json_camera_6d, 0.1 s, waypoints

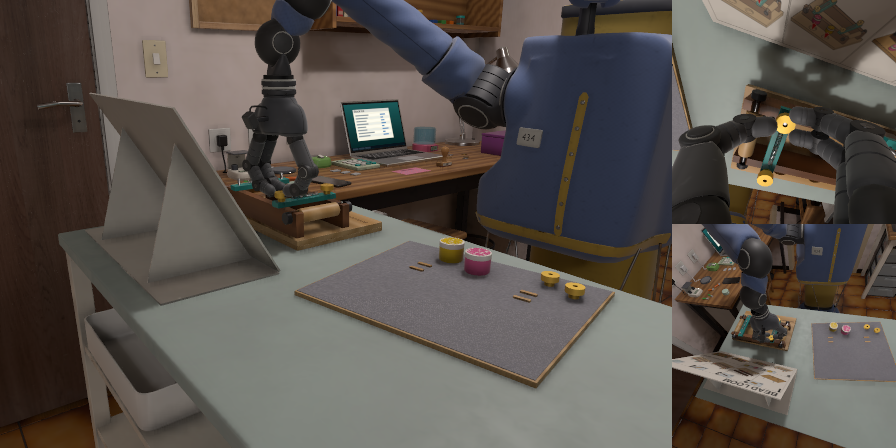R -100 -54 974, 0 96 29, -78 -19 60, 13, tips 0 -19 158, 15 15 160, -15 17 161. Base. Camera 319, 0 -96 -29
{"arm": {"position": [-0.100, -0.054, 0.974], "rotation": [-0.628, 0.226, -0.745, -0.779, -0.187, 0.599], "gripper": 0.013, "thumb": [0.000, -0.019, 0.158], "index": [0.015, 0.015, 0.160], "middle": [-0.015, 0.017, 0.161]}, "base": [0.000, 0.000, 0.000]}

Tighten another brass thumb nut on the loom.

{"arm": {"position": [-0.100, -0.054, 0.973], "rotation": [-0.997, 0.023, -0.076, -0.079, -0.290, 0.954], "gripper": 0.000, "thumb": [0.000, -0.009, 0.153], "index": [0.015, 0.007, 0.155], "middle": [-0.015, 0.006, 0.155]}, "base": [0.000, 0.000, -0.001]}
